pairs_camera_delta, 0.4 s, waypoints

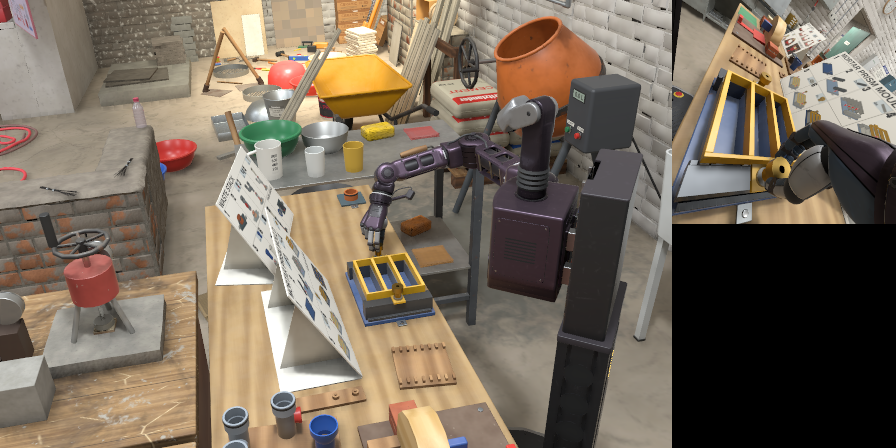R 119 61 1816, 3 88 47, -41 44 -80, 22, tips 15 21 105, 19 56 105, 5 56 105, -9 36 47, -18 35 43. Base. Camera 1031, -6 -88 -48

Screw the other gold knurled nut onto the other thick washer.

position x=+0 y=+2 z=+0 grip=-15 thumb thumb_x=+0 thumb_y=+24 thumb_z=-8 index index_x=-1 index_y=-10 index_z=-3 middle middle_x=+0 middle_y=-11 middle_z=-4 ring ring_x=+0 ring_y=+0 ring_z=+0 little little_x=+0 little_y=+0 little_z=+0
